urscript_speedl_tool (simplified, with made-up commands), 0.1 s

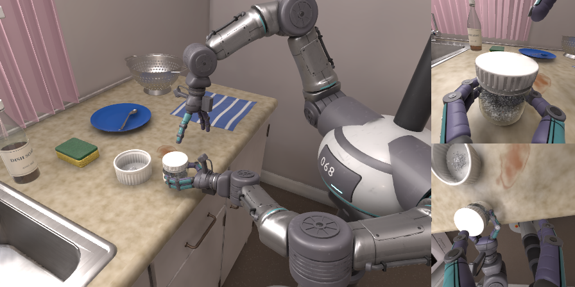R -40 367 581, -8 99 -11, 58 14 80, 83, tips 0 -50 96, 8 49 97, -8 49 97. L -76 440 523, -88 15 44, 45 0 89, 51, tips 0 32 95, 8 -31 97, -8 -31 97. Camera 485, 2 56 83, 100 -4 0

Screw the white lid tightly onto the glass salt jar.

right: speedl(in_tool([-0.003, 0.113, -0.075, 0.28, -0.07, -0.47]), a=5)
right: rq_move(0)
right: set_thumb([0.000, 0.000, 0.000])
right: set_index([0.000, 0.000, 0.000])
right: set_middle([0.000, 0.000, 0.000])
left: speedl(in_tool([0.011, -0.187, 0.078, 0.35, -0.01, -0.06]), a=5)
left: rq_move(143)
left: set_thumb([0.000, 0.000, 0.000])
left: set_index([0.000, 0.000, 0.000])
left: set_middle([0.000, 0.000, 0.000])
